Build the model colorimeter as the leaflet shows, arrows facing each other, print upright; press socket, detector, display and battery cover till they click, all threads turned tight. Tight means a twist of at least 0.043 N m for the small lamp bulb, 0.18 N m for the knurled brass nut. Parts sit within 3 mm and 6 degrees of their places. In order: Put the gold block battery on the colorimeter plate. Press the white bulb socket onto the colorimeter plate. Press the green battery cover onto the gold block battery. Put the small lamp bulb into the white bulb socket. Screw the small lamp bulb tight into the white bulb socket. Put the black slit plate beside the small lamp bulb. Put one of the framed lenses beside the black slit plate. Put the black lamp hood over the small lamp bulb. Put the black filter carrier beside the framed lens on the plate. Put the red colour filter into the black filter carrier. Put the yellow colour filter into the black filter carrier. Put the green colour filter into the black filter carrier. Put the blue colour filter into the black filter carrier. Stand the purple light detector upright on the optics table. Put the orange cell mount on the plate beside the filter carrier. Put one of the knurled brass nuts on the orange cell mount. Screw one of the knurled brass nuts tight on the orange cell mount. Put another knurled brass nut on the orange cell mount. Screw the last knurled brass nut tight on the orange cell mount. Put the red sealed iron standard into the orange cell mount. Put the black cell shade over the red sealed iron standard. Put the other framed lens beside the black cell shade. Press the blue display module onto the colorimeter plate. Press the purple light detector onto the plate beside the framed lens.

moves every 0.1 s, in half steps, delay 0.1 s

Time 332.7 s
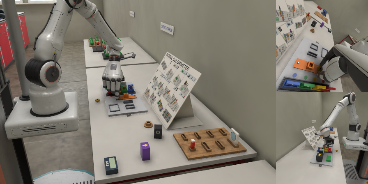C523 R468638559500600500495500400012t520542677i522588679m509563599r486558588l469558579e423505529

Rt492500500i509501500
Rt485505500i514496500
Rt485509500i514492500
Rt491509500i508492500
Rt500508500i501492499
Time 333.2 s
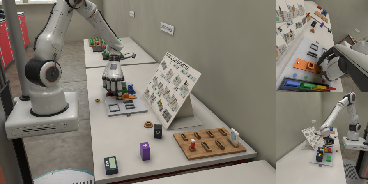C523 R468638559500600500495500400005t504547677i539584678m509563599r486558588l469558579e423504529

Rt506509499i496491498
Rt507508499i494491498
Rt508505500i496495499
Rt508504500i496495499
Rt509504499i495496498
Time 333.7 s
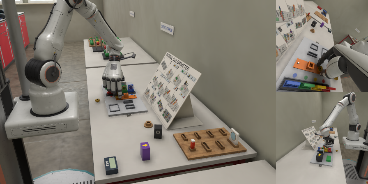C523 R468638559500600500495500400000t506551677i536579679m509563599r486558588l469558579e423504529

Rt510504499i494496498
Rt511504498i493496497
Rt512505498i493495497
Rt512507498i494494497
Rt511508498i495493498
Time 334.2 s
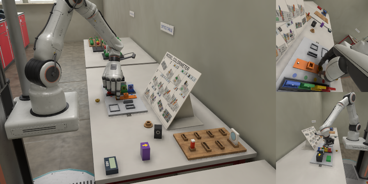C523 R468638559500600500495500400008t515545677i526585679m509563599r486558588l469558579e423505529

Rt509509498
Rt503499500i498501500
Rt501496500i500504500
Rt500496500i501504500
Rt494498500i506502500
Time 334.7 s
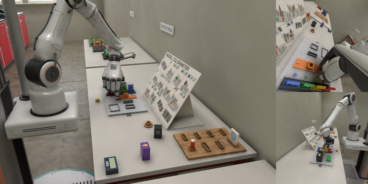C523 R468638559500600500495500400014t520541677i523589679m509563599r486558588l469558579e423504529

Rt487503500i512498500
Rt484508500i515493500
Rt488509499i511492499
Rt497509499i504492499
Rt504509499i497492498
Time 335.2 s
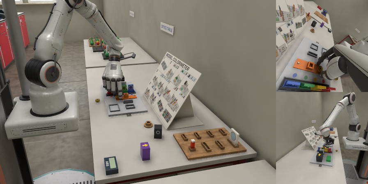C523 R468638559500600500495500400001t503549677i540581678m509563599r486558588l469558579e423504529

Rt507509499i494491498
Rt508505500i496494499
Ri497495499
Rt509504500i496496498
Rt510503499i495496497
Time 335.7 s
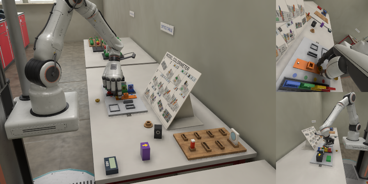C523 R468638559500600500495500400000t506551677i536579679m509563599r486558588l469558579e423504529

Rt511504499i494496498
Rt512504498i493495497
Rt512506498i493495498
Rt512507498i494494498
Rt510509498i496492498
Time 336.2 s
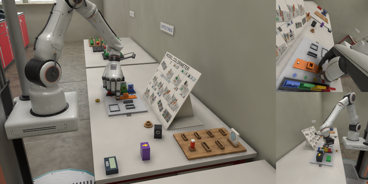C523 R468638559500600500495500400008t515545677i526585679m509563599r486558588l469558579e423504529

Rt505500500i497501500
Rt502497499i499503499
Rt501496499i500504499
Rt497498500i503503500
Rt490501500i510500500
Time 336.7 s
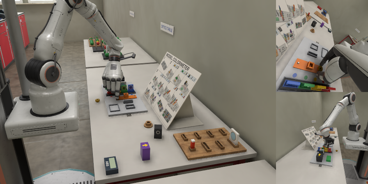C523 R468638559500600500495500400014t520541677i523589678m509563599r486558588l469558579e423504529

Rt485506500i515495500
Rt486509500i514492500
Rt493509500i507492500
Rt501509500i499492499
Rt506509499i494491498
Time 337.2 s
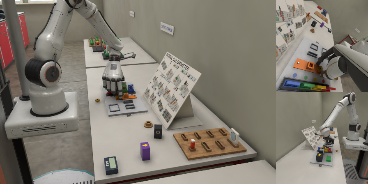C523 R468638559500600500495500400001t503550677i540581679m509563599r486558588l469558579e423504529

Rt507508499i494491498
Rt507504500i496495499
Rt508504500i496495498
Rt510503499i496496497
Rt511504499i495496498
